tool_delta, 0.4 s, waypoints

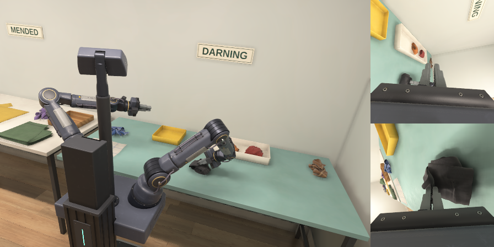R 162 794 1248, -62 64 45, 52 76 -38, 3. L -188 505 1369, 90 18 39, 28 -93 -24, 8. Base. Camera 861, 3 40 92, 100 -8 0

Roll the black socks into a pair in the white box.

R500497500500500500537 L500500500500500500501 B500500500
